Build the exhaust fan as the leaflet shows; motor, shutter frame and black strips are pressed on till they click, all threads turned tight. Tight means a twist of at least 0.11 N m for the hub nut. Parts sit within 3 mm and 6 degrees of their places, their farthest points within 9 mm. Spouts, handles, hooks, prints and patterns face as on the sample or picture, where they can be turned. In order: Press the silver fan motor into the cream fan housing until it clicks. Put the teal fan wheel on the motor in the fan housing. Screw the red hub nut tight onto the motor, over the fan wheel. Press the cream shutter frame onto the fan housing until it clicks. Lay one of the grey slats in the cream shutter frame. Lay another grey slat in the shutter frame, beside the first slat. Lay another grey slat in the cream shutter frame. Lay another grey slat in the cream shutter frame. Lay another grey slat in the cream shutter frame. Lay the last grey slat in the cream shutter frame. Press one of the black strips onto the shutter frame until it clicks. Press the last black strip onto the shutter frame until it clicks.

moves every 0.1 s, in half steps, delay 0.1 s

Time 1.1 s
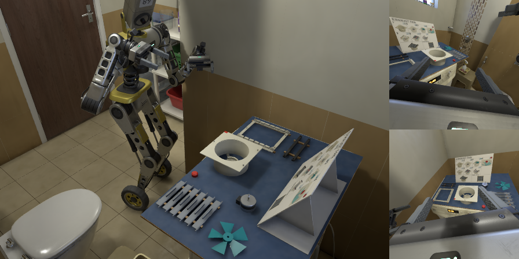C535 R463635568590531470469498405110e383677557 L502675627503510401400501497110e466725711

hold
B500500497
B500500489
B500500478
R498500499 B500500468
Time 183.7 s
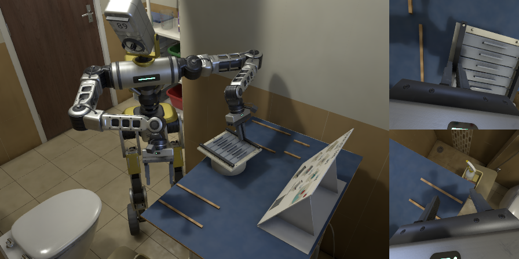C535 R464708462503587450400500493072e391660503 L549715539521595477427500432010e566655618

hold
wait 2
L499500502
L500504500
hold
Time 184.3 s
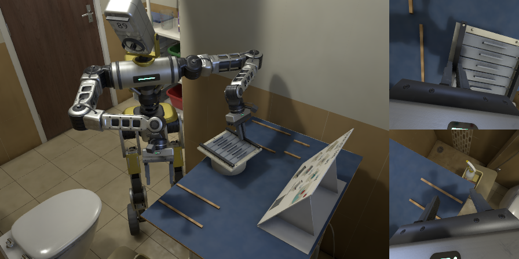C535 R464708463504587450400500493072e391660503 L549714539521595478427500432010e566655617

L498502499
hold
hold
L498502499502500501515
hold
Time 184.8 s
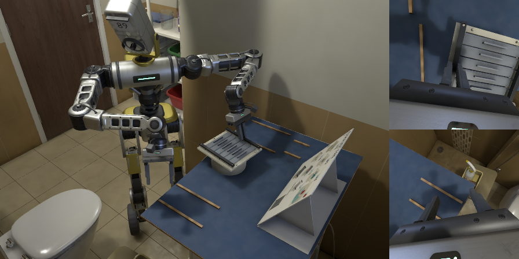C535 R464708463504587450400500493072e391660503 L549715540521595477427500432010e566654618

hold
hold
L503486502
L508462507
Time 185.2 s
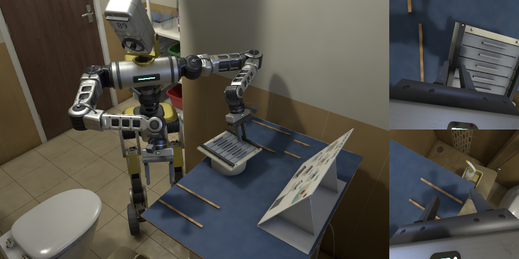C535 R464708463504587450400500493072e391660503 L549715539521595477427500432025e566655617

L525456524e491486539
L551470547
L568488562
L572498570
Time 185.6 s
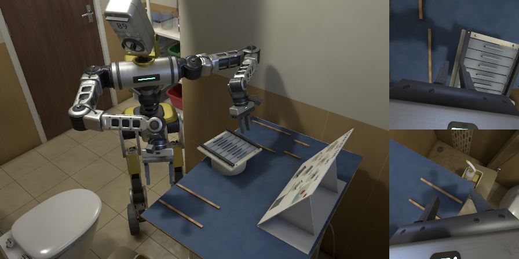C535 R464708463504587450400500493072e391660503 L555707545521595477427500432025e563651626

L568500565
L557500553
L539500536
L518500516
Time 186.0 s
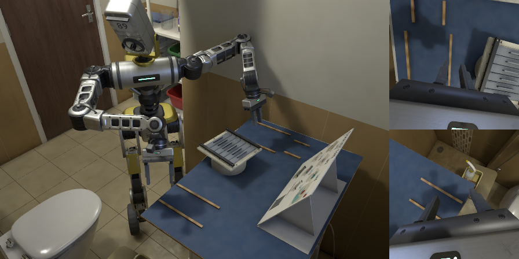C535 R464708463504587450400500493072e391660503 L569707558521595477427500432025e555643642

hold
hold
hold
hold
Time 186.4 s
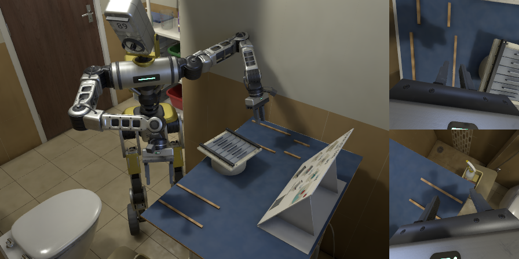C535 R464708463504587450400500493072e391660503 L571707560521595477427500432025e553642644

hold
hold
hold
hold
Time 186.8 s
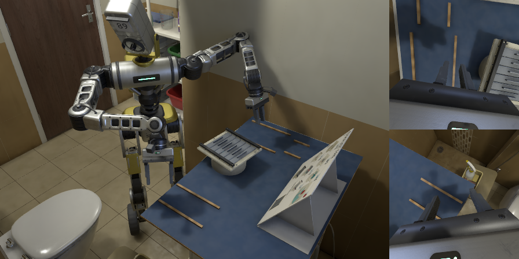C535 R464708463504587450400500493072e391660503 L571707560521595477427500432025e553642643

hold
hold
hold
hold
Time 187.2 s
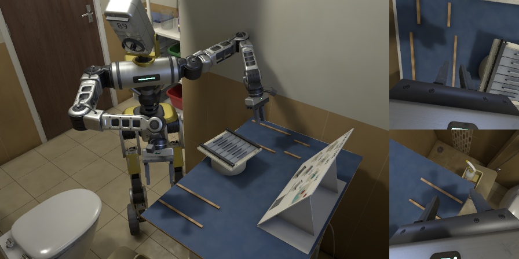C535 R464708463504587450400500493072e391660503 L571707560521595477427500432025e553642643

done
